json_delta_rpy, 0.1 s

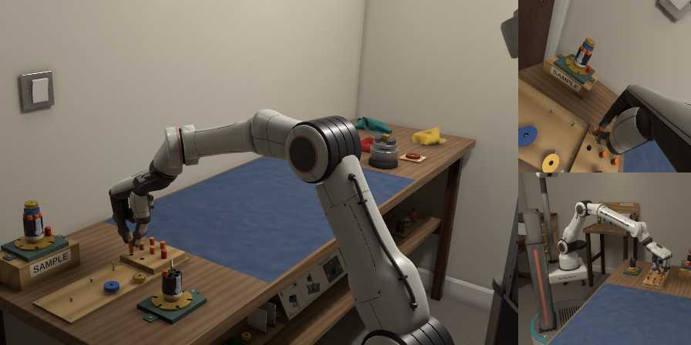R 555 -557 70, 3 -3 -100, 77 -64 4, 0, tips 21 51 176, 23 80 179, 9 63 99, -14 58 88, -30 57 79. Base. Camera 380 789 703, -9 -94 -33, -100 8 3

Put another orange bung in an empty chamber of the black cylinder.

{"arm": {"position": {"x": -9.5, "y": 14.1, "z": 11.0}, "rotation": {"roll": 0.0, "pitch": -0.1, "yaw": 0.5}, "middle": {"middle_x": 0.0, "middle_y": 0.0, "middle_z": -1.4}, "ring": {"ring_x": 0.0, "ring_y": 0.0, "ring_z": -1.3}, "little": {"little_x": -0.7, "little_y": 0.7, "little_z": -1.4}}}
